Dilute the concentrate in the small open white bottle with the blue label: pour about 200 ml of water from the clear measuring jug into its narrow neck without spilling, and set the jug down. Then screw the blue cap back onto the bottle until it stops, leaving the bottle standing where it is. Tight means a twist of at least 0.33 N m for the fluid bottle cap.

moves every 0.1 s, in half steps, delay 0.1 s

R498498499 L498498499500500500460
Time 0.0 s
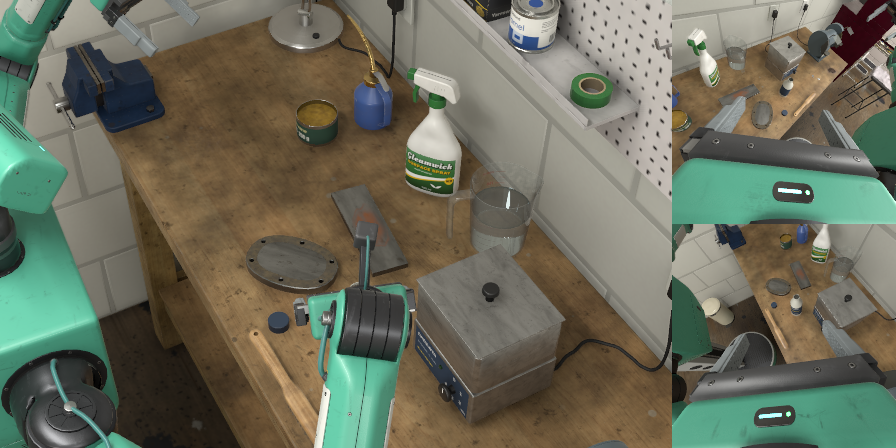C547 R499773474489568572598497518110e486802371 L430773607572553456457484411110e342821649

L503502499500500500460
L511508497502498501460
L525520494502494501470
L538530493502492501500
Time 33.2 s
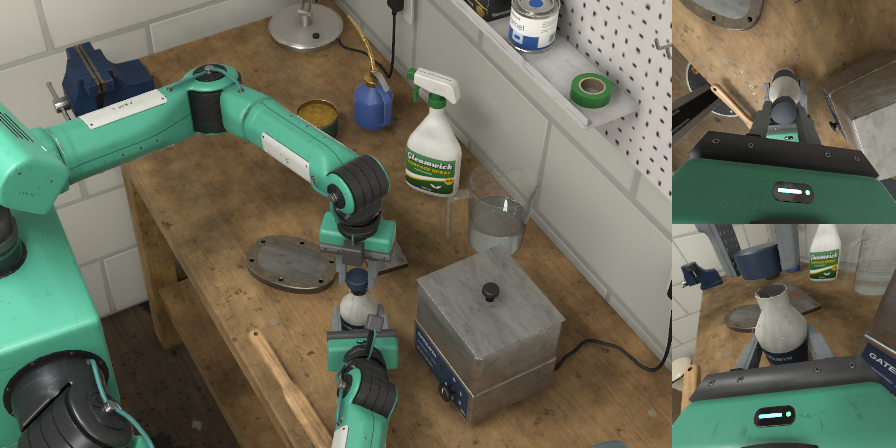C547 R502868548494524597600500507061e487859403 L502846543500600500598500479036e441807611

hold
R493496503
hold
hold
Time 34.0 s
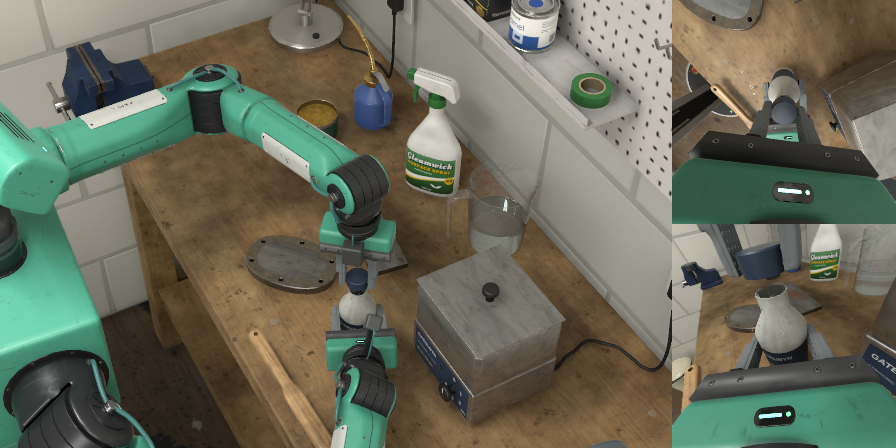C547 R501868548494524597600500507061e487859403 L502846543500600500598500479036e441807611

hold
L496504500500498493500
L494512499499496483500
L493516500499496478500
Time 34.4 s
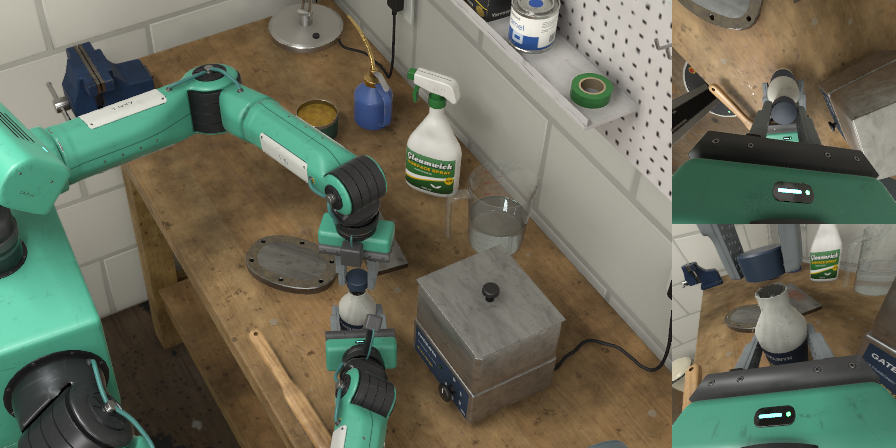C547 R501868548493524597600500507061e487859403 L502847543504600500598497480036e440808612

L492514502499494478500
L493512500500492486500
L497512501499488494500
L503508499498484499500
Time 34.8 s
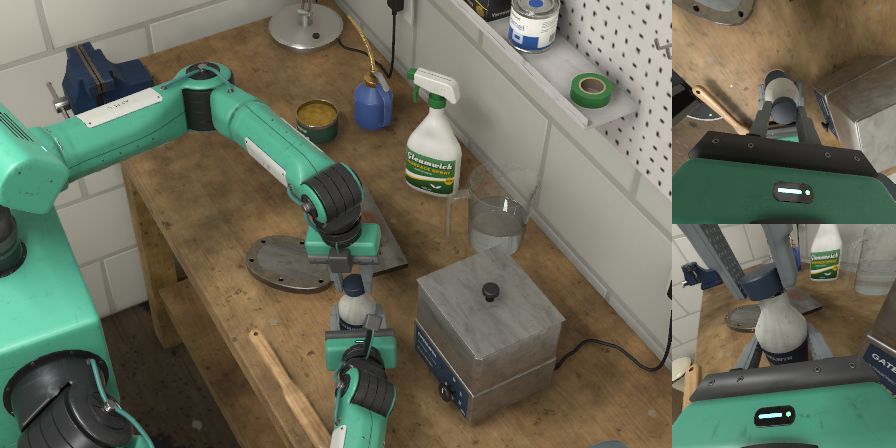C547 R501868548494524597600500507061e487859403 L501850543516599500598484485036e437810616

L506504499497482501500
L507504500496478502500
L509504501496476507500
L506504501497474512500
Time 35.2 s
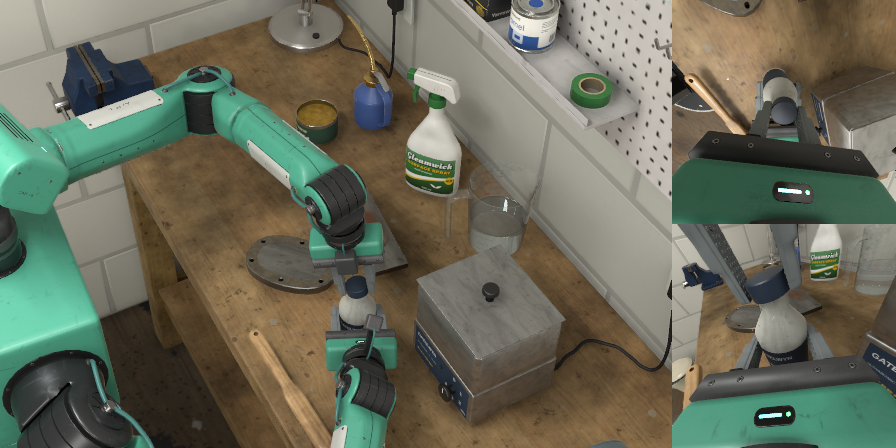C547 R501868548494524597600501507061e487859403 L502851543514599500599486499036e437811615

L502500501498474515500
L499502502499474516500
L497502501499474513500
L494506501499480509500
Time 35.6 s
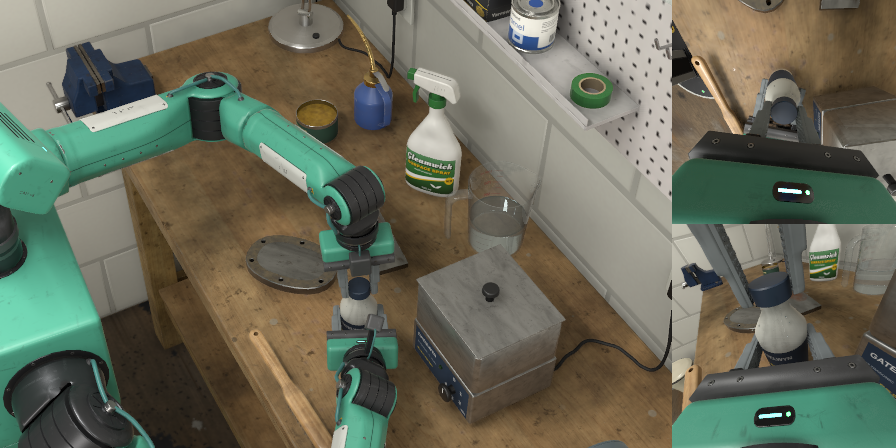C547 R502868548494524597600501506061e487859403 L503852543503600500598497517036e440812612

L493510500501488503500
R494496501
hold
hold
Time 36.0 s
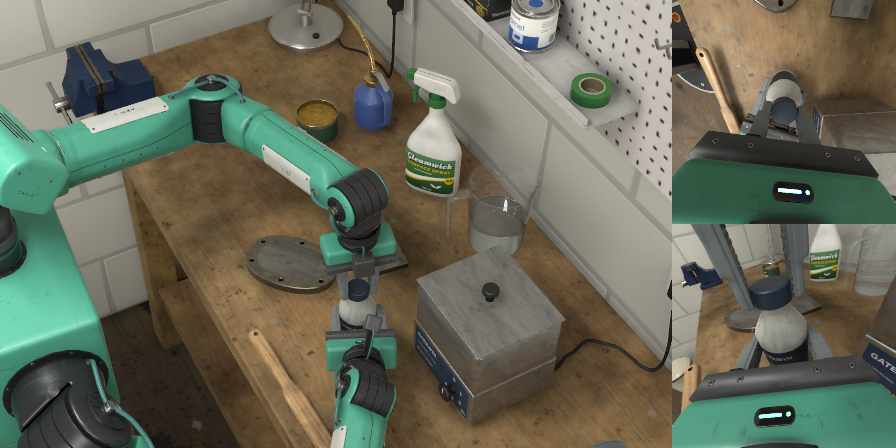C547 R501868548494524597600500507061e487859403 L502852543500600500597500525036e440812611

L496506502500524500492
L497506501500554500500
L497506501500584500500
L497506501500602500500
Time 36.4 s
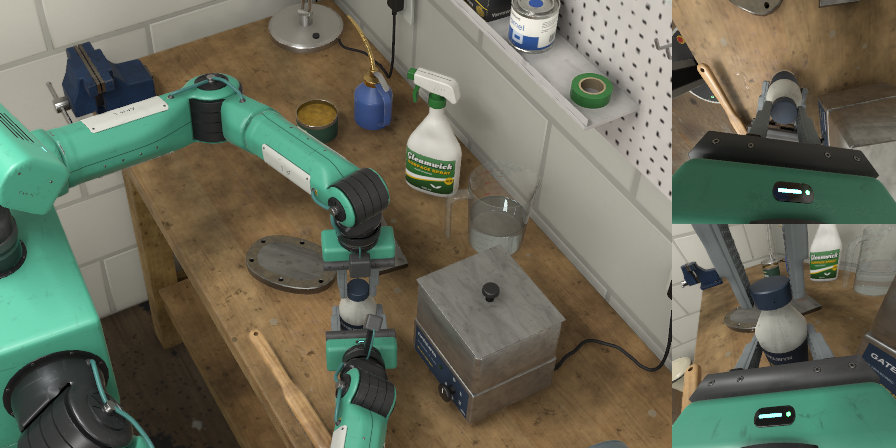C547 R501868548494524597600500507061e487859403 L502852543500600500600500501036e440812611

L497506501500612500500
L496506502500614500500
L497506501500616500500
L497504501500616500500
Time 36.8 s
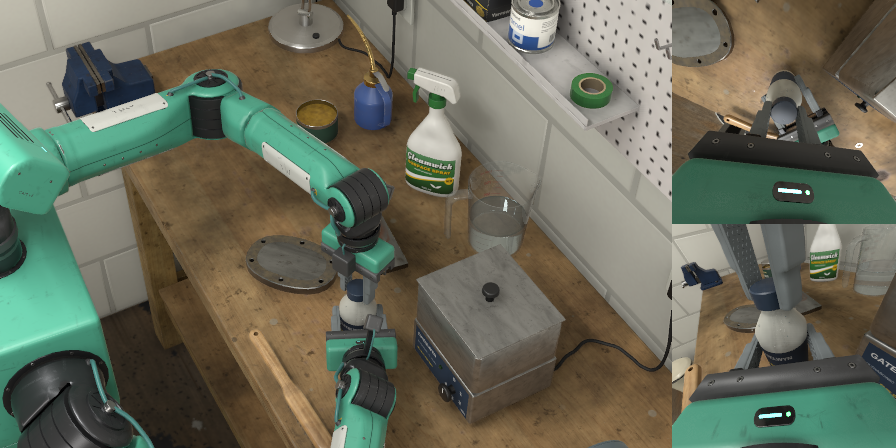C547 R501868548494524597600500506061e487859403 L502852543500600500571500430036e440810611

L497504501500616500500
L497504501500614500500
L498504499500614500500
L498504499500616500500
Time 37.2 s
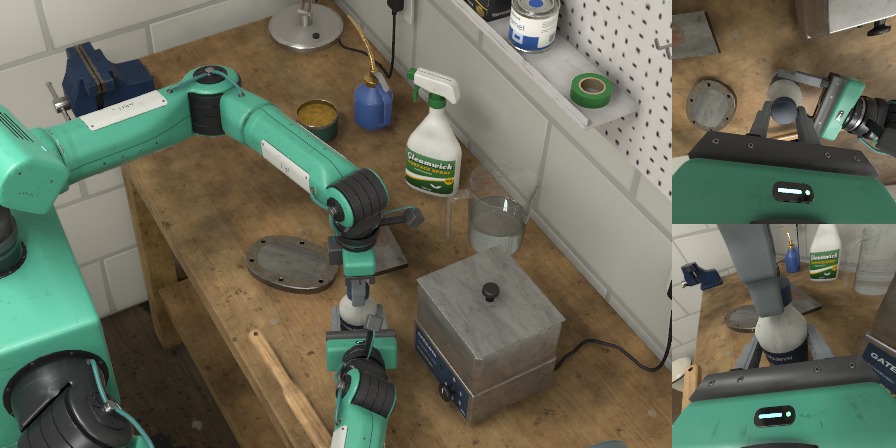C547 R501868548494523597600500506061e487859403 L502852543501600500498501400036e440809612

L498504499500616500500
L498504499500616500500
L498504499499616502500
L498504499500614500500
